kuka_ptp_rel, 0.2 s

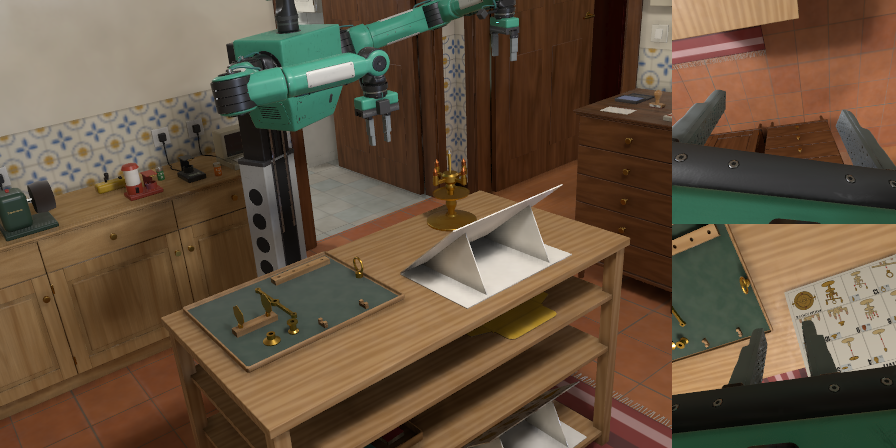R joints 100 55 -93 113 -83 92 -93, 533 -263 387, 1 1 -100, 49 87 2, 36. L joints 107 57 -91 85 -82 104 -101, 623 419 483, 0 0 -100, -77 64 0, 110. Torso joints 754. Base. Camera 1444 -1738 902, -54 74 -40, 83 55 -10

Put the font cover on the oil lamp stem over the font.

R: PTP_REL {A1 0.45, A2 7.20, A3 -1.62, A4 0.32, A5 -0.97, A6 0.14, A7 -4.90}
L: PTP_REL {A1 0.02, A2 -0.06, A3 0.00, A4 -0.13, A5 0.01, A6 0.04, A7 -0.06}
